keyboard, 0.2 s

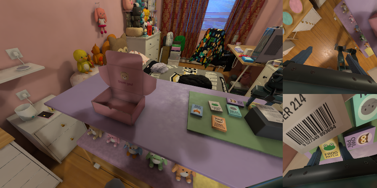R 630 412 449, 10 98 16, -83 -1 56, 54. L -474 132 182, 0 100 0, 98 0 21, 110. Base. Head -12 36. Camera 443, 0 59 81, 100 0 0

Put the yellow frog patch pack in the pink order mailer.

R> a3 r32 s3 x10
